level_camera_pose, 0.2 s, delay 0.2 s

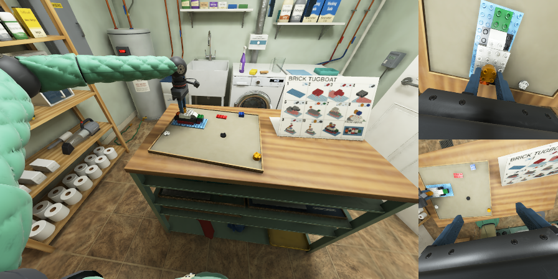R 264 -17 622, 0 100 0, 100 0 -8, 110. L -145 373 691, 0 100 1, -21 1 -98, 30. Camera 470, 0 65 76, 100 0 0
R566496405500600500600500492110 L464593423500600501479501402030

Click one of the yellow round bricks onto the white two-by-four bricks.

R566496406 L464594423500600500479500402041
